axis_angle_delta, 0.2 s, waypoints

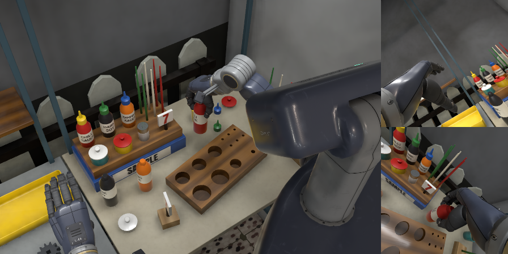R 484 -370 185, 1 -1 -100, 98 -21 1, 35, tips 15 21 124, 24 70 125, 6 71 125, -10 43 56, -22 42 51. L 508 80 255, 75 -43 -50, -43 25 -87, 96, tips 15 12 123, 21 -106 124, 4 -106 125, -13 -107 122, -28 -104 102. Base. Camera 2 336 1070, 39 -54 -75, -81 -59 0

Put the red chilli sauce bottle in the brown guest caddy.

right position: -1.4 4.8 -0.4; rotation: 0.04 0.02 1.00 9.2; gripper: 2.1; thumb: 0.2 2.2 -0.5; index: -0.1 -1.0 -0.2; middle: 0.0 -1.1 -0.3; ring: 0.1 0.0 0.0; little: 0.1 -0.1 0.1
left position: 0.0 0.0 0.0; thumb: 0.0 0.0 0.0; index: 0.0 0.0 0.0; middle: 0.0 0.0 0.0
base: 0.1 0.0 0.0
